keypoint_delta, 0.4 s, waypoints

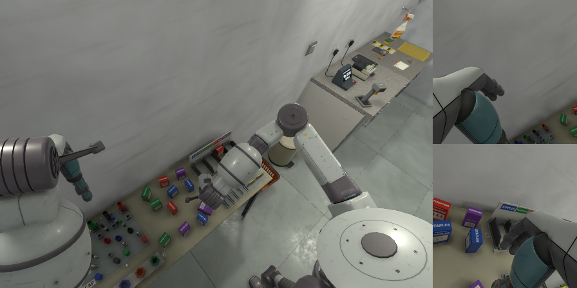R 21 1042 462, 0 100 3, -7 -3 100, 61, tips 21 18 153, 34 99 155, 9 99 155. L -315 511 260, 0 100 0, 63 0 -78, 119, tips 21 14 152, 30 -130 154, 6 -130 154. Base. Camera 1197, 7 81 59, 100 -8 0

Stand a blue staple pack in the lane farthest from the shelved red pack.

R501518439535500507460500493t500500500i500501500m500501500 L500500500 B500500500
